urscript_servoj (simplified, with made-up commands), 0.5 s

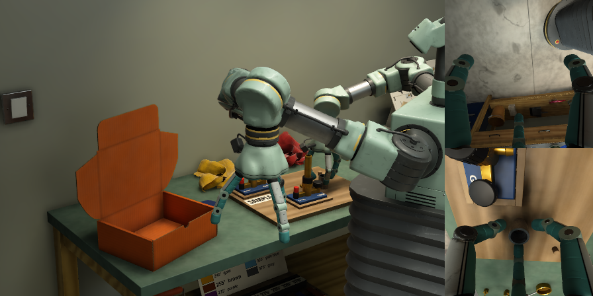R joints 97 57 -112 107 -117 87 -105, 461 -323 54, -1 0 -100, 63 -78 -1, 46, tips 0 -31 147, 27 16 146, -27 15 147. L joints 113 20 62 105 18 128 91, 183 581 335, 0 0 -100, 0 -100 0, 142, tips 0 82 147, 71 -41 147, -71 -41 147. Torso joints 393. Base. Camera -419 1669 913, 50 -80 -33, -85 -53 0
right: servoj([1.6873, 0.9909, -1.9528, 1.8678, -2.0335, 1.5233, -1.8295])
right: rq_move(172)
right: set_thumb([0.000, -0.031, 0.147])
right: set_index([0.027, 0.016, 0.146])
right: set_middle([-0.027, 0.015, 0.147])
left: servoj([1.9703, 0.3489, 1.0813, 1.8330, 0.3129, 2.2342, 1.5896])
left: rq_move(0)
left: set_thumb([0.000, 0.082, 0.147])
left: set_index([0.071, -0.041, 0.147])
left: set_middle([-0.071, -0.041, 0.147])
set_torso([0.393])
set_base([0.000, 0.000, 0.0000])

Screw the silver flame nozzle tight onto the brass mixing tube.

right: servoj([1.6886, 0.9919, -1.9562, 1.8661, -2.0317, 1.5216, -1.8522])
right: rq_move(206)
right: set_thumb([0.000, -0.021, 0.147])
right: set_index([0.019, 0.011, 0.146])
right: set_middle([-0.018, 0.010, 0.147])
set_base([0.000, 0.000, 0.0003])
